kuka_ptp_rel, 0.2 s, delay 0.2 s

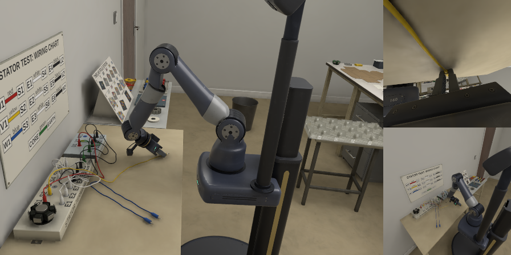R joints 9 53 99 -33 67 -21, 330 -154 16, -58 -43 -70, 59 -80 0, 10. Torso joints 508. Base. Camera 274 1225 794, -4 -91 -42, -100 2 7

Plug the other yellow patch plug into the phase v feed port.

PTP_REL {A1 0.02, A2 -3.20, A3 -1.29, A4 1.14, A5 2.82, A6 -2.55}
GRIP(0.4)
